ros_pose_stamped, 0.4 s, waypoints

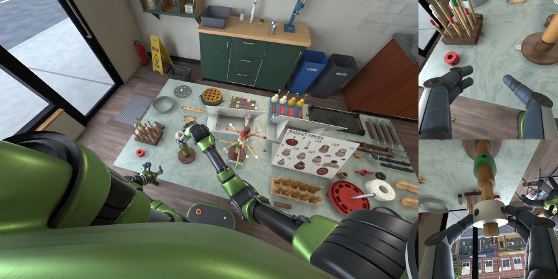R 496 268 294, 0 65 -76, -100 2 2, 50, tips 0 -31 144, 12 36 146, -12 35 147. L 326 428 130, 71 23 -66, 7 -96 -26, 52, tips 0 35 145, 12 -34 147, -12 -34 146. Base. Camera 98 15 1009, 49 10 -86, 20 -98 0
right_pose: {position: {x: 0.4956, y: 0.2681, z: 0.2937}, orientation: {x: -0.654, y: 0.673, z: 0.249, w: 0.239}}
right_gripper: {position: 0.0499}
right_thumb: {thumb_x: 0.0000, thumb_y: -0.0314, thumb_z: 0.1443}
right_index: {index_x: 0.0115, index_y: 0.0361, index_z: 0.1460}
right_middle: {middle_x: -0.0115, middle_y: 0.0351, middle_z: 0.1465}
left_pose: {position: {x: 0.3259, y: 0.4284, z: 0.1302}, orientation: {x: -0.911, y: 0.022, z: -0.389, w: 0.135}}
left_gripper: {position: 0.0521}
left_thumb: {thumb_x: 0.0000, thumb_y: 0.0352, thumb_z: 0.1452}
left_index: {index_x: 0.0115, index_y: -0.0343, index_z: 0.1469}
left_middle: {middle_x: -0.0115, middle_y: -0.0337, middle_z: 0.1461}
base: {forward: 0.0000, left: 0.0000, turn_left: 0.000}

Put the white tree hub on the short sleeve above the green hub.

right_pose: {position: {x: 0.4956, y: 0.2679, z: 0.2392}, orientation: {x: -0.654, y: 0.673, z: 0.248, w: 0.240}}
right_gripper: {position: 0.0354}
right_thumb: {thumb_x: 0.0000, thumb_y: -0.0043, thumb_z: 0.1352}
right_index: {index_x: 0.0115, index_y: 0.0149, index_z: 0.1418}
right_middle: {middle_x: -0.0115, middle_y: 0.0053, middle_z: 0.1376}
left_pose: {position: {x: 0.3260, y: 0.4284, z: 0.1302}, orientation: {x: -0.911, y: 0.022, z: -0.389, w: 0.135}}
left_gripper: {position: 0.0520}
left_thumb: {thumb_x: 0.0000, thumb_y: 0.0344, thumb_z: 0.1454}
left_index: {index_x: 0.0115, index_y: -0.0342, index_z: 0.1470}
left_middle: {middle_x: -0.0115, middle_y: -0.0339, middle_z: 0.1461}
base: {forward: 0.0001, left: 0.0000, turn_left: 0.000}
